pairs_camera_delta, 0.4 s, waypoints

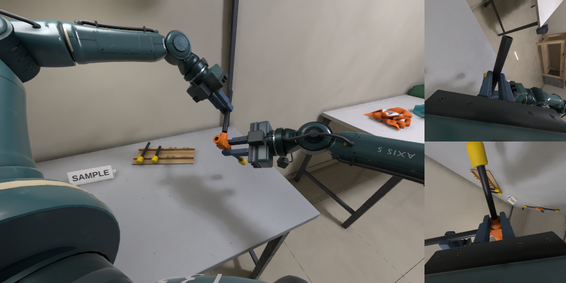R 45 18 431, -83 11 55, -17 88 -44, 22. L 45 -103 464, 64 60 47, 70 -21 -68, 14. Base. Camera 448, 0 -81 -58

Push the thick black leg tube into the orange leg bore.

R: position x=+0 y=+0 z=+0 rotation rx=+0.2 ry=-0.1 rz=+0.0 grip=-22 | L: position x=-2 y=+8 z=-5 rotation rx=+0.0 ry=+0.1 rz=+0.1 grip=-14 | base forward=+0 left=+0 turn_left=+0.0
